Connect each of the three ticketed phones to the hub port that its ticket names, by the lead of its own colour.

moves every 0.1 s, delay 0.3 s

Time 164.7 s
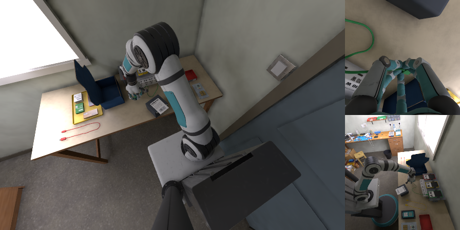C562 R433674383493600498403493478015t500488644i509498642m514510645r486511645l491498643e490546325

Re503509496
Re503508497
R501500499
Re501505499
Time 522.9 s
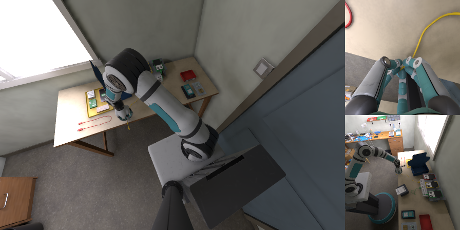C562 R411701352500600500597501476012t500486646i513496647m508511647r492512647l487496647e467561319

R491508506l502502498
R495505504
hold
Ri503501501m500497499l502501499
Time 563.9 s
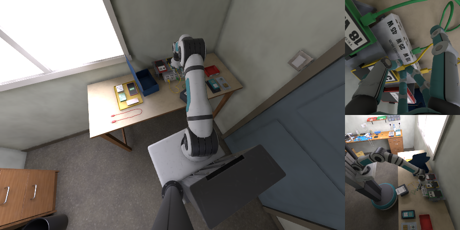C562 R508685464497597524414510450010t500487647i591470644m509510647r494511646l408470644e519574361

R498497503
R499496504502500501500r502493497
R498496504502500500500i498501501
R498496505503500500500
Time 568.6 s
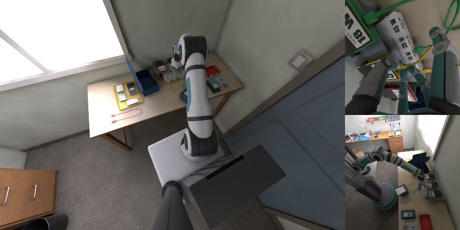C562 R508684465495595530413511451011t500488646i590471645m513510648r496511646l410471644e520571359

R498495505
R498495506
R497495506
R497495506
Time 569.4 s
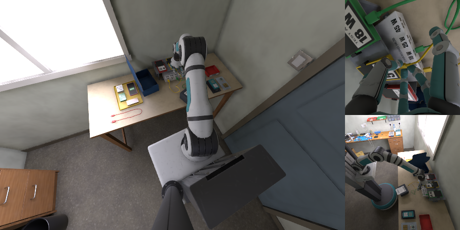C562 R507683466495596529413510451011t500488646i590471645m515510648r498511645l410471644e519572360

R498496506500499506500t500521485m480483485
R498496506500499506500
R498496506500500506500
R498496506500500506500
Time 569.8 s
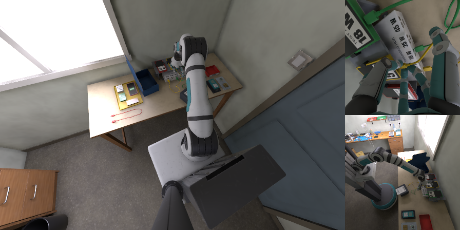C562 R507683466491596527413506451011t500488646i590471645m515510648r498511645l410471644e521573361

R498496505500500506500t500522485m479482484r507482488
R498496505500500506500t500523484
Rm479481483
R497497505
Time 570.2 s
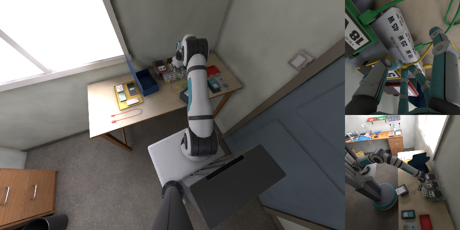C562 R507683466484595525413498451011t500488646i590471645m515510648r498511645l410471644e523574362

hold
hold
R497497504
Rt500522485m478483484
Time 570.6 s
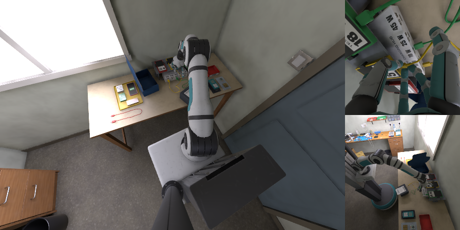C562 R507683466480595524413494452011t500489646i590471645m516509648r499511645l410471644e524575362

R497497503
R498497502
hold
R498497501
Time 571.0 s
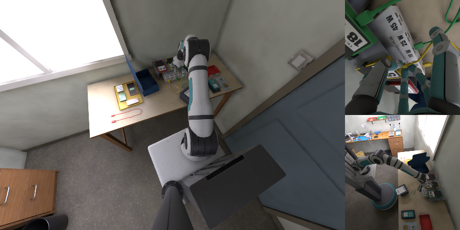C562 R508683466480595524413494452011t500489646i590471645m516509648r499511645l410471644e524575362

hold
hold
hold
R498498501
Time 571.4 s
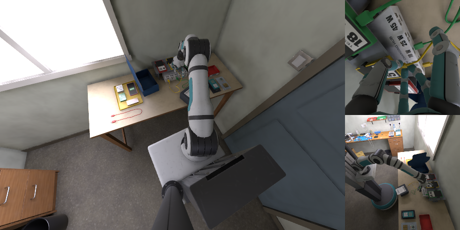C562 R508683466480595524413494452011t500488646i590471645m515509648r499511645l410471644e524574362

R499498500
hold
R499498499
hold
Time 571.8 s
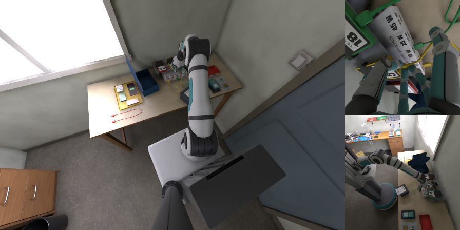C562 R508683466480595524413494452011t500488646i590471645m515509648r498511645l410471644e524574361

R500498498
hold
hold
Rt500521485m480483485r507482488
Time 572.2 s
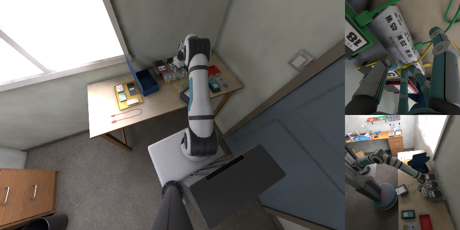C562 R508683465480595525413494451011t500488646i590471645m514509648r498511645l410471644e524573361

hold
hold
hold
hold
R501498498t500521486m481484486
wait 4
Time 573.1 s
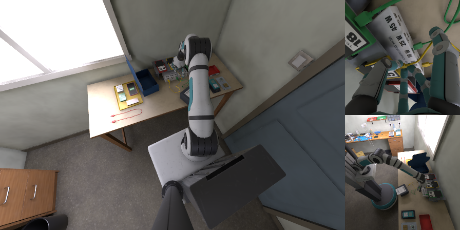C562 R508683465480595525413494451010t500488646i590471645m514509648r497511645l410471644e524573360

hold
R500499500
R499499501t500520487m482485487r507483489
R499498501
R499498501
hold
Rr507484489
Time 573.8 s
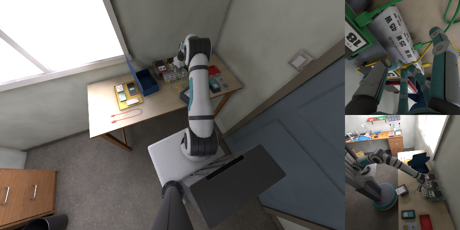C562 R508683465480595525413494451011t500488646i590471645m514509648r497511645l410471644e524573361

hold
hold
R500499501500500503500
R500499501499500505500t499519488m482485487r506484489
R500499501498500506500
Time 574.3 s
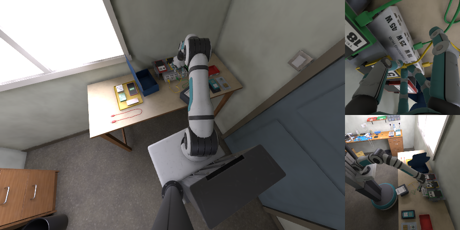C562 R508683465480595525413494451011t500488646i590471645m514509648r498511645l410471644e524573361

R500498501498499506500
R501498501499499506500
R500498501499500506500
R500499501498500506500
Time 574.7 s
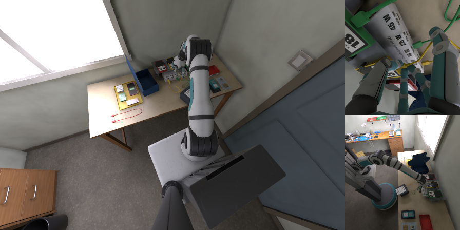C562 R508683465472594522414486451011t500488646i590471645m514509648r498511645l410471644e526576362

R500499501498500505500
hold
hold
R499499500501500501500
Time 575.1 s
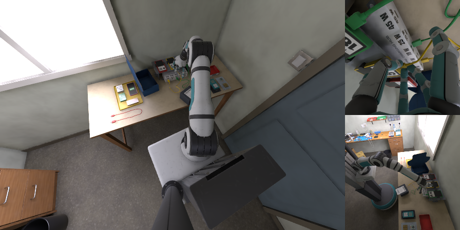C562 R508683466466592519415478452010t500488646i590471645m514509648r498510645l410471644e528578363

hold
hold
R499499501t499520487r506485491
R498499502500500501500
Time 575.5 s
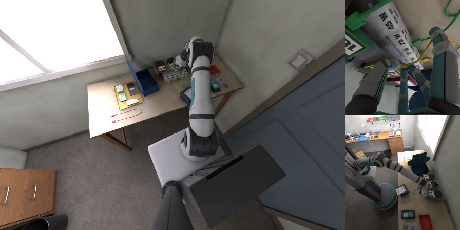C562 R508683466464591519416477452010t500488646i590471645m514509648r498510645l410471644e529578363

R498498503
R498498503
R497499503
R496499504500500501500t499519488r503486491
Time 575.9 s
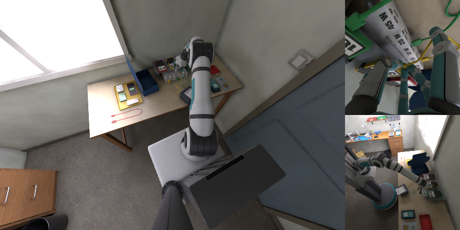C562 R508683466463591518416476452011t500488646i590471645m515509648r499511645l410471644e529579364

hold
R496498504t499518488m481486487r502487493
R495499504501500501500t499518488m485485487r500487494
Rt499519487m485484487
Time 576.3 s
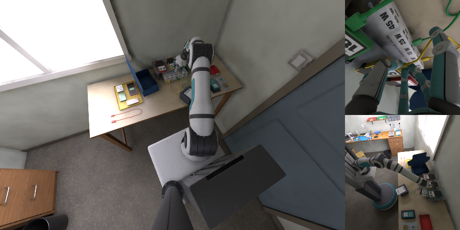C562 R508683467463591518416475452009t500488646i590471645m513510648r501510643l410471644e529580364

R495499503m483485486r502486492
Rt500519487m482484486
Rt500520487r502485492
R495499503501500501500m482483485
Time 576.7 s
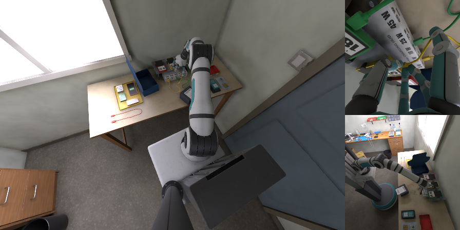C562 R508683467462591518416475452009t500489646i590471645m513510648r501510643l410471644e529581365

Rr502485491
hold
hold
R495500502501502500500
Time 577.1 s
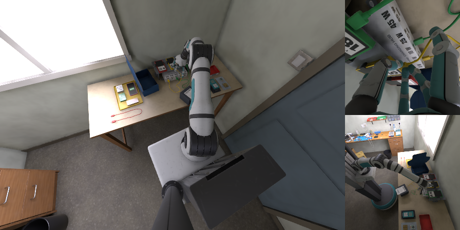C562 R508683468462591518416474452009t500489646i590471645m513510648r502510643l410471644e529581365

R495500501501504500500
R495500501501505501500
R495500501500505501500
R496500501500504500500
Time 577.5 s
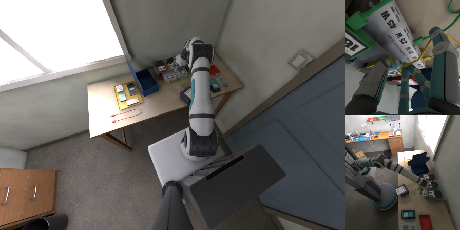C562 R508683467463591519415475455009t500489646i590471645m513509648r502510643l410471644e529580364

R496501500501504500500
R496501500501505500500
R496501500501505501500
hold
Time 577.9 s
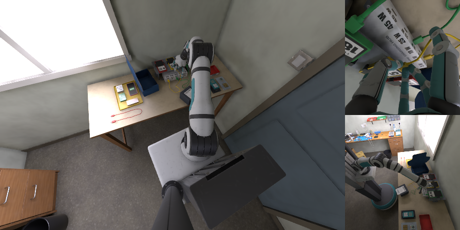C562 R508683467464591521412474460009t500489646i590471645m513509648r502510643l410471644e529579364

hold
R496501501500500500500
hold
hold
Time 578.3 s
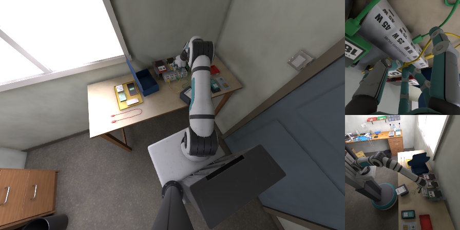C562 R507683467464590523410474464009t500489646i590471645m513509648r502510643l410471644e528577363

hold
R496501501500501500500
R495501501
R495501501501502500500
R495501501
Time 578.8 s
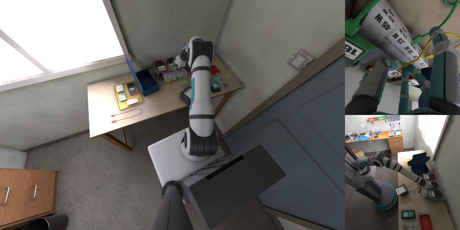C562 R507683467465591523410474465009t500489646i590471645m513509648r502510643l410471644e528577363

R494501501500501500500
hold
hold
hold
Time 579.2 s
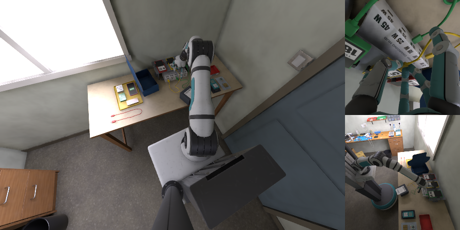C562 R507683467466591524409474467009t500489646i590471645m513509648r502510643l410471644e528577363

R495502502
R494502503501500501500
R494502503
R494502503
hold
